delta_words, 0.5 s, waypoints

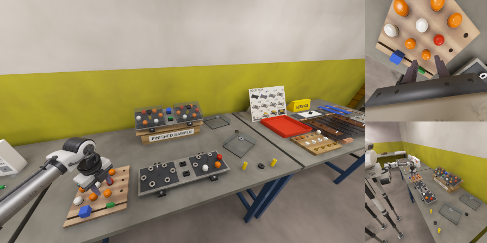R -333 505 288, -1 100 0, 39 0 92, 42. Base. Camera 582, 0 53 85, 100 0 0

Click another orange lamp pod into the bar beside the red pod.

R down 44 B500500500
